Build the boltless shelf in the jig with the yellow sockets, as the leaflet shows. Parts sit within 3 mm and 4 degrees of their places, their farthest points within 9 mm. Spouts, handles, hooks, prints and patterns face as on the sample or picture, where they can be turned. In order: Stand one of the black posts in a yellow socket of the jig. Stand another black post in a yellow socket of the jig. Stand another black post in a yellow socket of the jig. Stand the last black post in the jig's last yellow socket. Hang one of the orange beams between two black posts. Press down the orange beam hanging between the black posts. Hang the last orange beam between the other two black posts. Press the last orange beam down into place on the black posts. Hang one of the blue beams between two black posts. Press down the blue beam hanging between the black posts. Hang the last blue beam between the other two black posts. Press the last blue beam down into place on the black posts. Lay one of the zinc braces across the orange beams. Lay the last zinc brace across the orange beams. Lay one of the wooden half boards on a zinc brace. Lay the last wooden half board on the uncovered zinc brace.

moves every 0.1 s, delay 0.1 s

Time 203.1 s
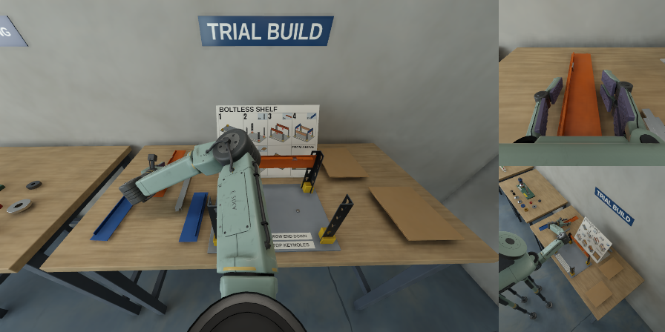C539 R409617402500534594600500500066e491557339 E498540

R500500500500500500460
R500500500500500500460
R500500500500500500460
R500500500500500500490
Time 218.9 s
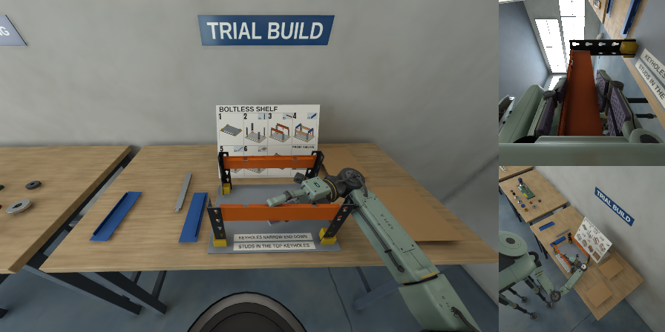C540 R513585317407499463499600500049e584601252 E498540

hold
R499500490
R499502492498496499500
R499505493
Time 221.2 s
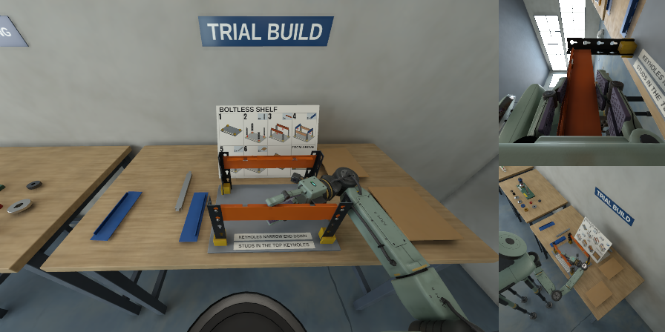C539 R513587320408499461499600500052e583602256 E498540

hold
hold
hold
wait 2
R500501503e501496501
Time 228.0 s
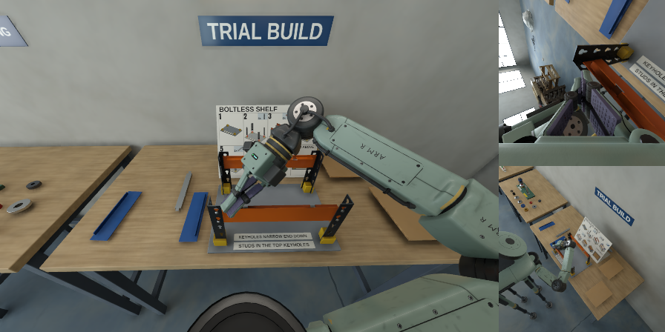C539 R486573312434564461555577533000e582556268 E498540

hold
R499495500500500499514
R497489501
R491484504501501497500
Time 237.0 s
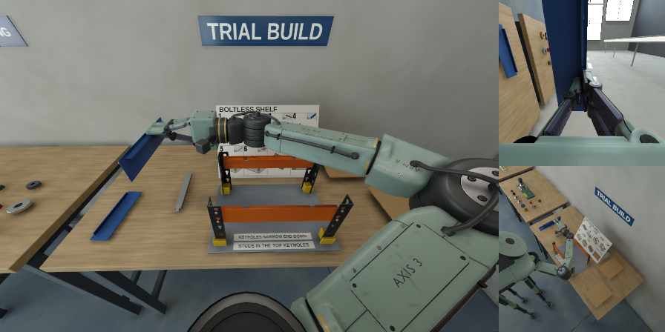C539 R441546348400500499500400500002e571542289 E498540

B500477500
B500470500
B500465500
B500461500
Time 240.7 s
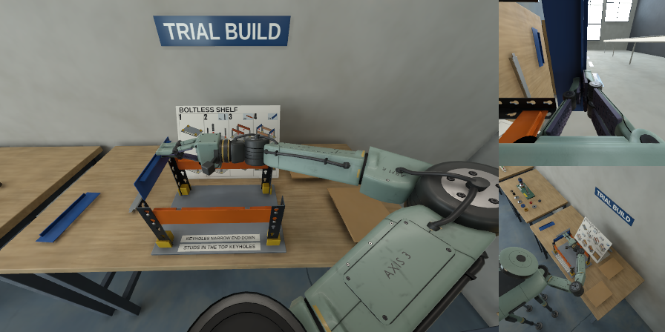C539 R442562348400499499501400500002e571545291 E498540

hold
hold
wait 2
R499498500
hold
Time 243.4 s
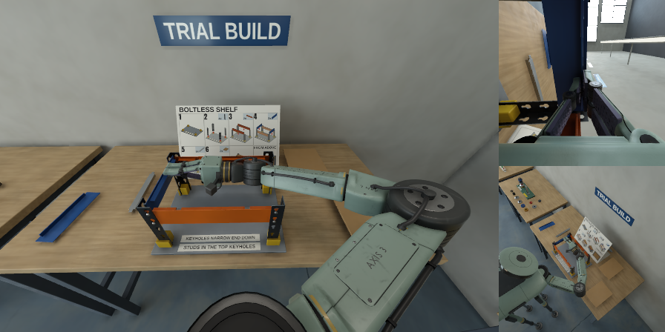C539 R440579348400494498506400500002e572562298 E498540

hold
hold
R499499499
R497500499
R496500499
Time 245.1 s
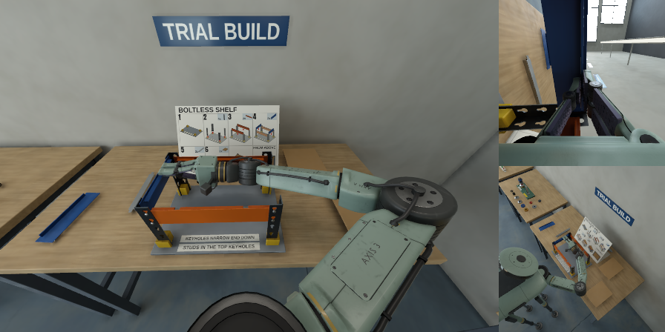C539 R437579348400494498506400500003e570562300 E498540

R491503500499500498500
R492505500499500495500
R493509499499500494500
R494513499498500495500
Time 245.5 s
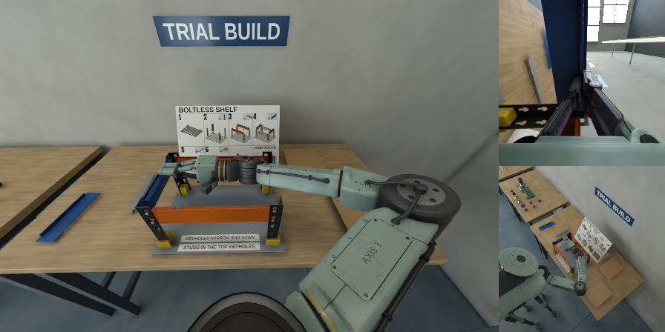C539 R437579349400497498503400501002e570559300 E498540

R495515499497500495500
R496517499496499495500
hold
R496517499
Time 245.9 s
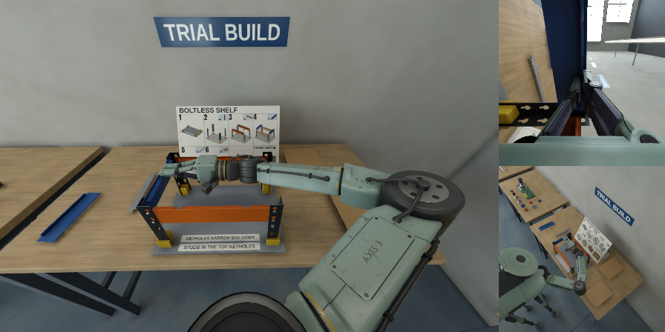C539 R437580349400499498501400500002e569557300 E498540

hold
hold
R498510499
R499507498498500497500
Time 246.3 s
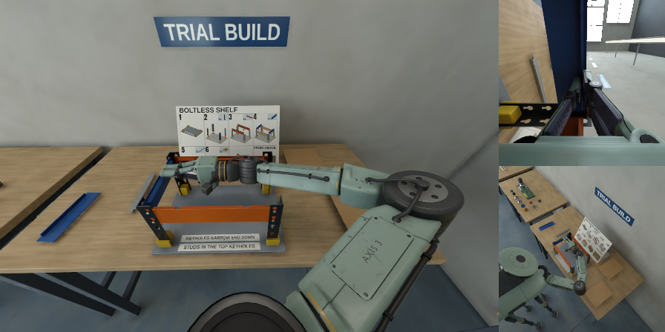C539 R437580349400500498500400500002e569557300 E498540

R501504498499500499500
R502502498
R502501498499499500500
hold
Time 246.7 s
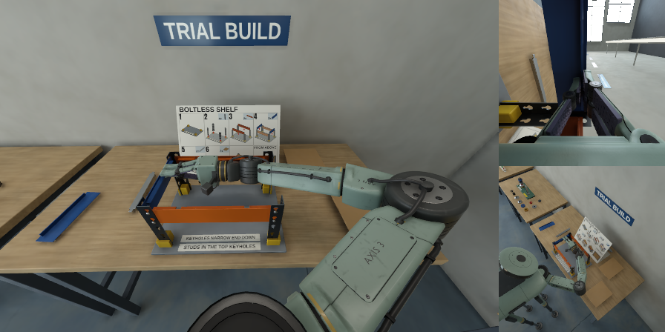C539 R438580348400500498500400500002e570557299 E498540

hold
hold
R500501499499499499510
R501500499499499499508
hold
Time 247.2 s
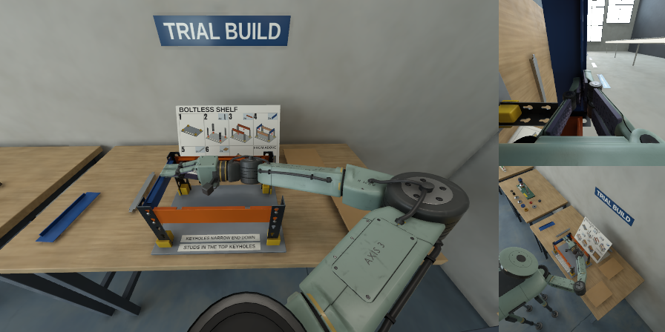C539 R438580348400500498500400500006e570557299 E498540

hold
R500500501
hold
hold
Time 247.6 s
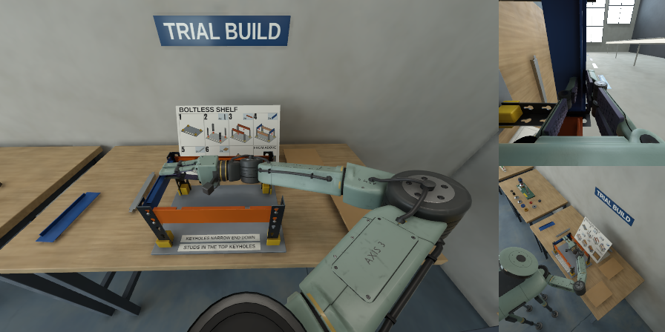C539 R438580348400500497500400500014e570556299 E498540

hold
hold
hold
R500501500
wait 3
R502500500
R505500500
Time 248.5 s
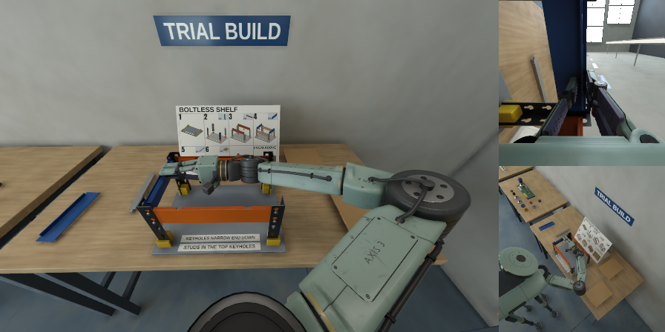C539 R438580348400500497500400500014e570556299 E498540

R508500500
R510500500
R511499500
R510497500
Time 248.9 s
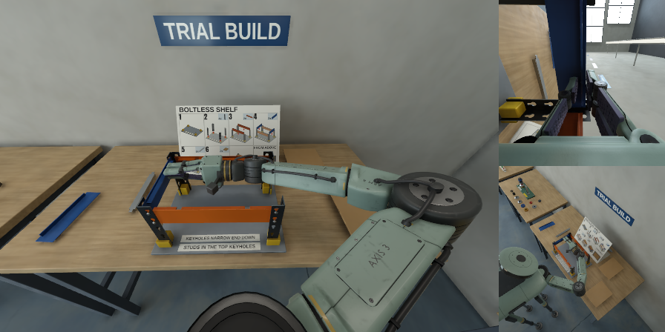C539 R442580348400500497500400500014e572555296 E498540

R506493500
R503488500
R501480500
R501473500
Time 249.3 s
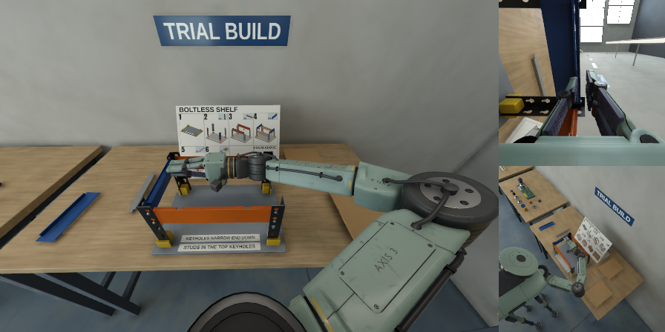C539 R444576348400501497499400500014e572553294 E498540

R500469500
R500471500
R499477500
R500484500
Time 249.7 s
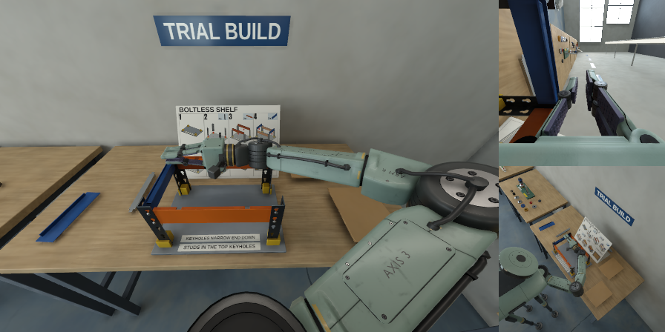C539 R444564348400501497499400500014e571544290 E498540

R500492500
hold
R500500500
hold
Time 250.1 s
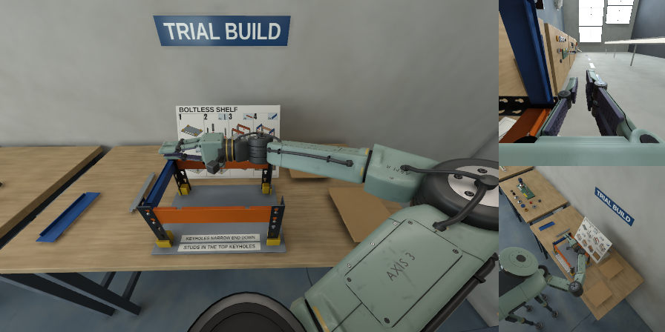C539 R444561348400500497500400500014e571543290 E498540

R500500500500500500486
R500501500503498499500
R501501501507495498500
R501502502512491496500
R501503502516487494500
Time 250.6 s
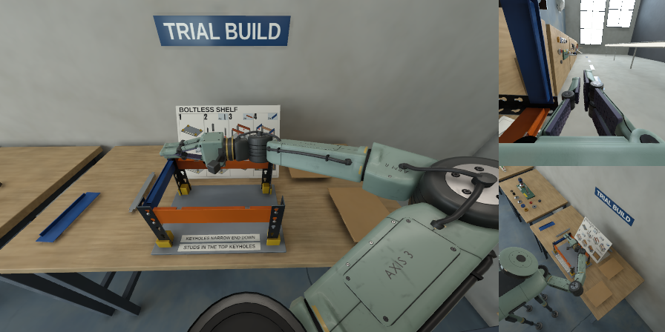C539 R445562348400503493498400494000e569542292 E498540

R501504501520484493500
R501505501522482492500
R500504502523482492500e482496522
R500504502523482492500e484501522
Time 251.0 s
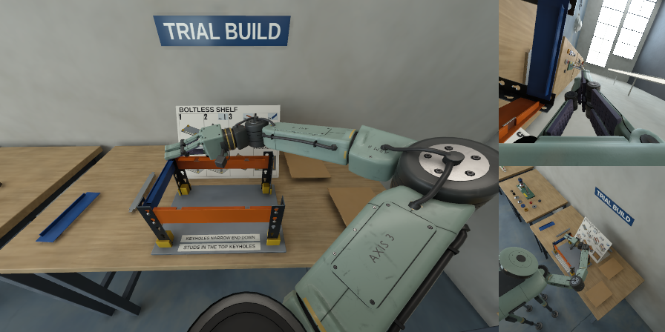C539 R445563349405518473492407465000e561538300 E498540

R500504502523482491500e485504521
R500504503524483491500e484501519
R499503502524483491500e484501518
R499502502524484491500e485501516
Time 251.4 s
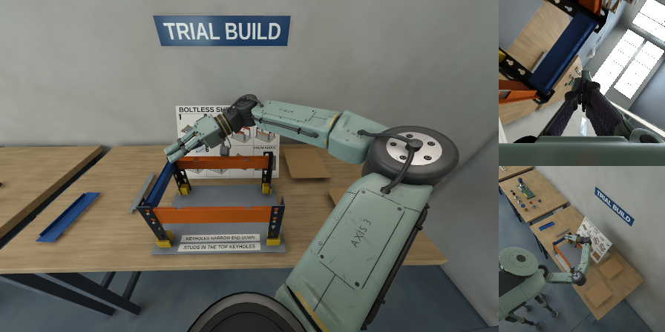C539 R445565350418541461494425434000e555539308 E498540

R498503503524484491500e485503516
R497502503524484491500e485503515
R496502503525485491500e485501513
R495501503526486491500e487500511
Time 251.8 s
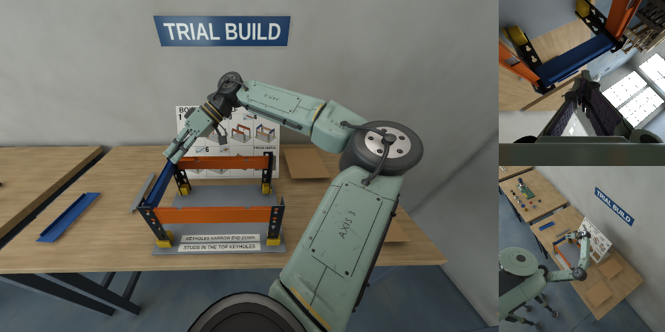C539 R444566351432562460503448415000e551540313 E498540

R495500503526487491500e488500510
R494500503526488491500e488498508
R493500503526489491500e489499507
R491499503528489491500e489499507
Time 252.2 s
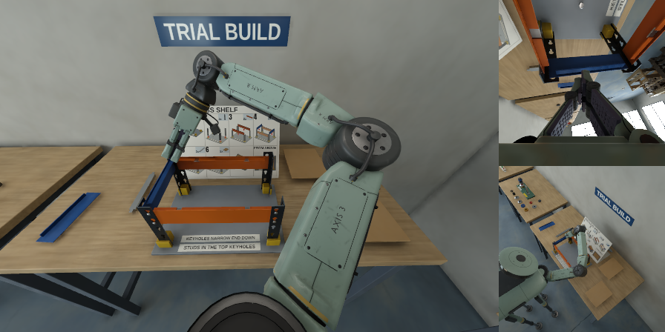C539 R442566352448582476516481403000e546540317 E498540

R490498504528491491500e491499506
R490497504528492492500e491500506
R489496504529493493500e492502506
R488496504529494494500e493501505
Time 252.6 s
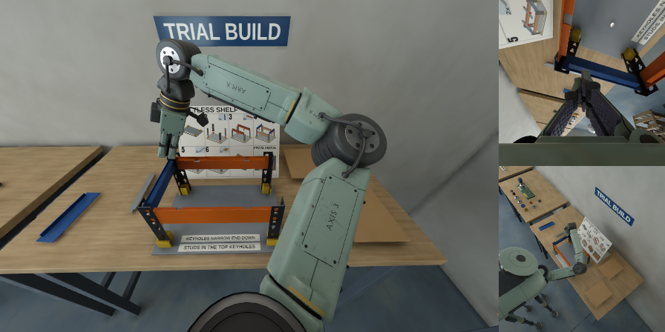C539 R438565354462592508531521407000e541540320 E498540

R487496503529496494500e492502506
R487497503527497495500e491507509
R489502503523498497500e492511510
R492506503518499498500e496507506
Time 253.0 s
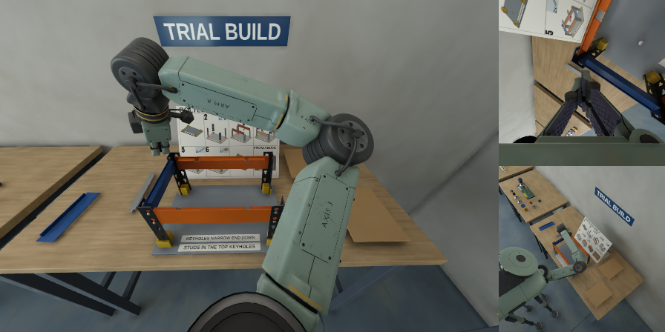C539 R433564355467587538538549422000e538541323 E498540

R495511501510500499500
R498514501505500500500
R500513501
R500509500
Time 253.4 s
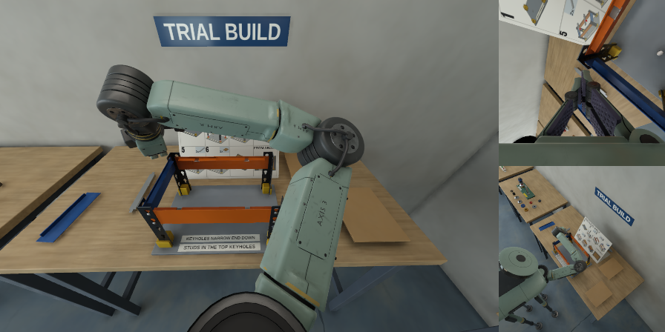C539 R431569356469579553540562432000e538545324 E498540

R500505500
hold
hold
hold
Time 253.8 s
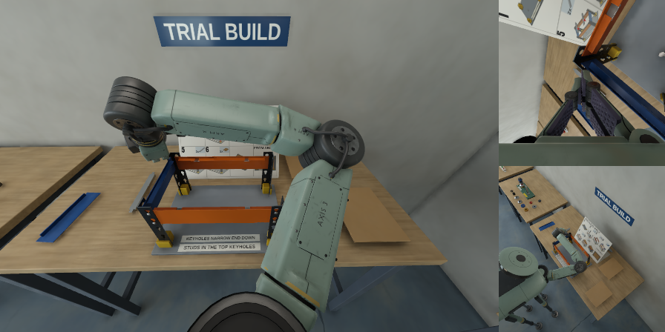C539 R431571356468579553540562432000e538545324 E498540

R500503500500500499500
R499507500
R499511499
R499514499
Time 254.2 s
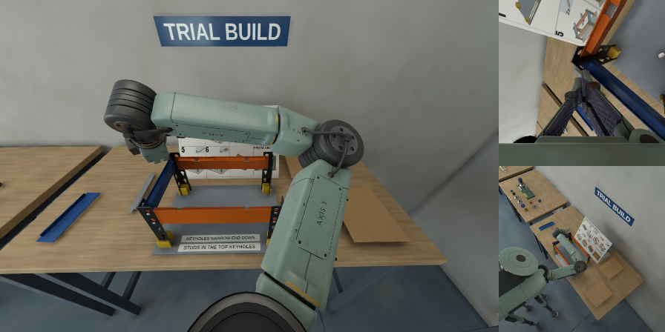C539 R431573356469579553540561432000e538545325 E498540

R500515500
R500516500
R500520500498500499500
R500523500
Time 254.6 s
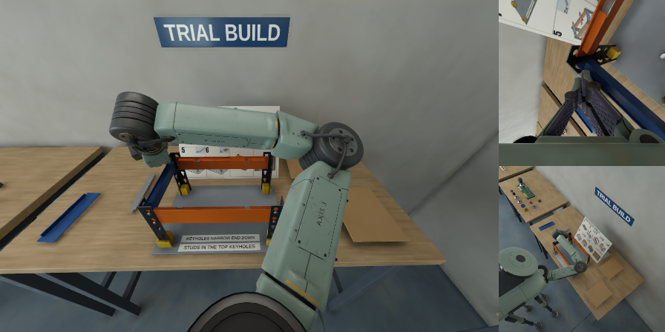C539 R431576356469577555540563434000e538547326 E498540

R500522500
hold
hold
R500514502
R500509502
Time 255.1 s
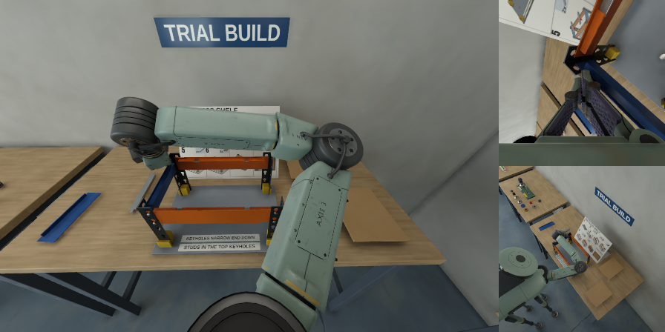C539 R431577356469577555540563434000e538547326 E498540

R499502502
R499495502
R499490502
R500488501
